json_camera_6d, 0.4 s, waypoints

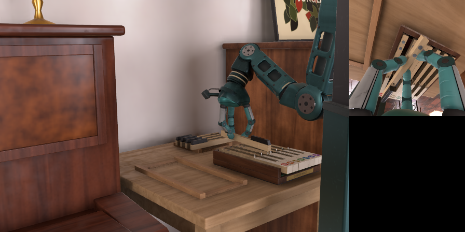R 183 55 1217, 4 97 22, 85 -15 50, 28, tips 0 -9 152, 25 14 153, -25 14 153. Base. Camera 371, -2 -98 -17
{"arm": {"position": [0.183, 0.055, 1.217], "rotation": [-0.524, -0.168, 0.835, 0.851, -0.146, 0.505], "gripper": 0.028, "thumb": [0.000, -0.009, 0.152], "index": [0.025, 0.014, 0.153], "middle": [-0.025, 0.014, 0.153]}, "base": [0.000, 0.000, 0.000]}

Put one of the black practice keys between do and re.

{"arm": {"position": [0.191, 0.070, 1.201], "rotation": [-0.599, -0.156, 0.786, 0.800, -0.155, 0.579], "gripper": 0.013, "thumb": [0.000, 0.005, 0.144], "index": [0.018, 0.010, 0.150], "middle": [-0.018, 0.010, 0.150]}, "base": [0.001, 0.000, -0.001]}
